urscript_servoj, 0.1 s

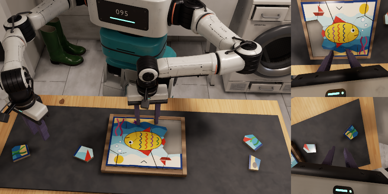R joints 91 14 -79 53 -96 99 49, 600 -128 75, 0 0 -100, -19 -98 0, 38. L joints 100 47 -96 114 -83 89 89, 412 192 51, 0 0 -100, 40 -92 0, 54. Torso joints 356. Base. Camera 1000 393 916, -61 -22 -76, -33 94 0
servoj([1.5934, 0.2452, -1.3872, 0.9254, -1.6701, 1.7355, 0.8601]) # right
rq_move(180) # right
servoj([1.7516, 0.8285, -1.6755, 1.9828, -1.4471, 1.5516, 1.5528]) # left
rq_move(147) # left
set_torso([0.356])
set_base([0.000, 0.000, 0.0000])

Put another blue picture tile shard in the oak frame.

servoj([1.7685, 0.8407, -1.6624, 1.9803, -1.4279, 1.5721, 1.5355]) # left
rq_move(165) # left
set_base([0.000, 0.000, 0.0003])
